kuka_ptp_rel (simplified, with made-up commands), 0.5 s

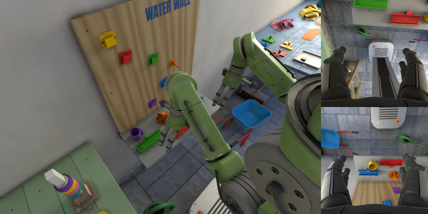R joints -4 -60 94 84 107 162 21, 346 -176 987, 0 0 -100, 0 100 0, 126, tips 18 -74 147, 18 74 147, -18 74 147, -18 -74 147. L joints -14 -52 95 74 109 161 -147, 370 127 986, 0 0 -100, 0 -100 0, 126, tips 18 74 147, 18 -74 147, -18 -74 147, -18 74 147. Torso joints 746. Base. Camera 146 394 1559, 50 -42 -76, -68 -73 -5

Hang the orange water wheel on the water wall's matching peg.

R: PTP_REL {A1 -0.19, A2 -0.26, A3 0.02, A4 0.30, A5 -0.10, A6 0.05, A7 0.12}
L: PTP_REL {A1 0.09, A2 -0.32, A3 0.01, A4 0.37, A5 0.05, A6 -0.02, A7 -0.06}
SET_base({forward 27.7, left 19.7, turn_left -2.71})
